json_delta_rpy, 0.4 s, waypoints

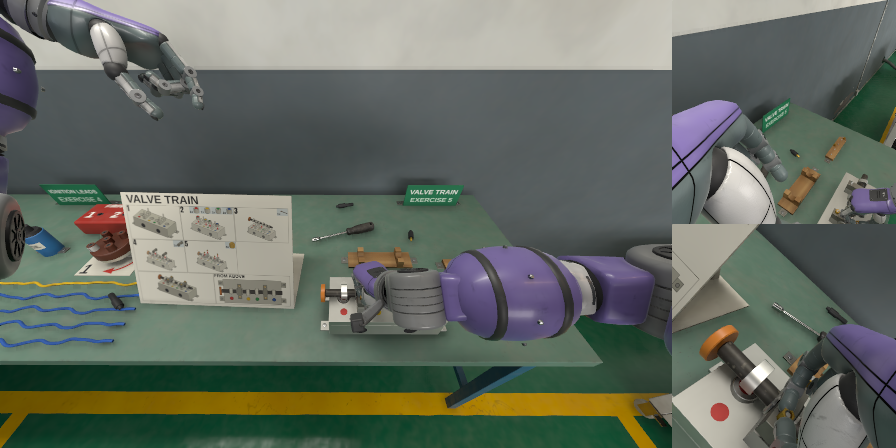R 377 -62 109, 4 2 -100, 96 28 4, 0, tips 17 36 106, 20 55 108, 6 45 63, -10 42 56. L 461 223 489, -40 -49 -77, -77 64 0, 25, tips 15 -19 125, 15 -75 125, 6 -43 74, -10 -40 66. Base. Head 0 42. Camera 116 0 575, 74 0 -67, 0 -100 0

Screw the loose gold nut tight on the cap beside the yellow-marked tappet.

{"right": {"position": {"x": -2.1, "y": -0.4, "z": -0.2}, "rotation": {"roll": -0.2, "pitch": -0.4, "yaw": -40.2}, "thumb": {"thumb_x": 1.3, "thumb_y": 7.3, "thumb_z": -3.9}, "index": {"index_x": 0.7, "index_y": -8.0, "index_z": -4.6}, "middle": {"middle_x": 0.0, "middle_y": 0.1, "middle_z": 0.0}, "ring": {"ring_x": 0.0, "ring_y": 0.5, "ring_z": -0.5}}, "left": {"position": {"x": 0.4, "y": 0.2, "z": -0.5}, "thumb": {"thumb_x": 0.1, "thumb_y": -0.1, "thumb_z": 0.0}, "index": {"index_x": -0.1, "index_y": 0.2, "index_z": 0.0}, "middle": {"middle_x": 0.0, "middle_y": -0.1, "middle_z": 0.2}, "ring": {"ring_x": 0.0, "ring_y": 0.0, "ring_z": 0.1}}, "base": {"forward": 0.1, "left": -0.2, "turn_left": 0.0}, "head": {"pan": -0.1, "tilt": -0.1}}
